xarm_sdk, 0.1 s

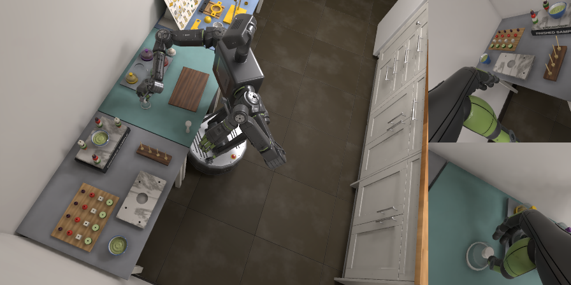R 522 -134 87, -1 1 -100, 57 -82 -2, 28, tips 15 25 124, 24 68 125, 6 68 125, -10 40 66, -21 39 59. L 292 368 386, 0 -1 -100, -98 -19 0, 96, tips 15 12 123, 21 -106 124, 4 -106 125, -13 -107 122, -28 -104 102. Base. Camera 605 849 1593, -24 -35 -91, -94 32 12
right.set_servo_cartesian([522.2, -133.7, 86.9, -179.0, 0.1, 34.8])
right.set_gripper_position(246)
right.move_thumb(15.2, 25.4, 124.2)
right.move_index(24.2, 68.1, 125.2)
right.move_middle(6.3, 68.3, 125.2)
right.move_ring(-9.7, 40.5, 65.7)
right.move_little(-20.9, 38.7, 59.3)
left.set_servo_cartesian([292.4, 368.4, 386.1, 179.8, -0.5, -78.8])
left.set_gripper_position(850)
left.move_thumb(15.0, 12.0, 123.1)
left.move_index(21.1, -105.7, 124.2)
left.move_middle(4.0, -106.2, 125.3)
left.move_ring(-12.6, -106.9, 121.5)
left.move_little(-28.2, -104.4, 102.2)
base.move(0.0, 0.0, 0.0)

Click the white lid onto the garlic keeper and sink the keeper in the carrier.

right.set_servo_cartesian([521.8, -133.4, 84.9, -179.0, 0.0, 34.8])
right.set_gripper_position(247)
right.move_thumb(15.4, 25.5, 124.2)
right.move_index(23.8, 68.5, 125.3)
right.move_middle(6.3, 68.9, 125.3)
right.move_ring(-9.8, 40.6, 65.6)
right.move_little(-20.6, 38.7, 59.3)
left.set_servo_cartesian([292.5, 368.5, 386.1, 179.8, -0.5, -78.8])
base.move(0.0, 0.1, 0.0)
